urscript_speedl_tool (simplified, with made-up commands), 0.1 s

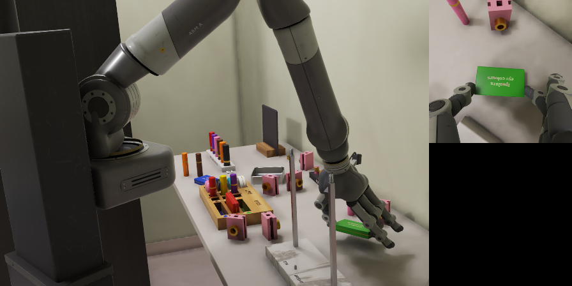R 298 537 1203, 24 94 24, 73 -1 -69, 94, tips 0 -61 176, 30 102 174, 0 56 178, -30 108 171. Base. Camera 593, -2 24 97, 100 8 0

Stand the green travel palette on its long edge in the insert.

speedl(in_tool([0.007, -0.098, -0.028, -0.06, -0.43, 0.18]), a=5)
rq_move(123)
set_thumb([0.000, 0.000, 0.000])
set_index([0.000, 0.000, 0.000])
set_middle([0.000, 0.000, 0.000])
set_ring([0.000, 0.000, 0.000])
set_base([0.000, 0.000, 0.00])
